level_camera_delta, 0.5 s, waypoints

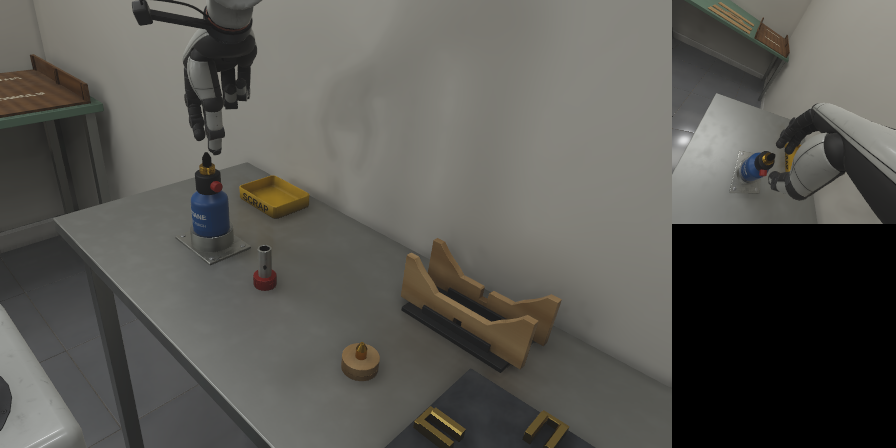R -192 305 810, 1 100 -2, -39 2 92, 45, tips 21 33 177, 33 99 178, 9 99 178, -14 57 93, -31 55 84. Base. Camera 525, 3 50 87, 100 -5 0

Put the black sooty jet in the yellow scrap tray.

R488509513502501501501t500500500i500500500m500500500r500500500l500500500 B500500500
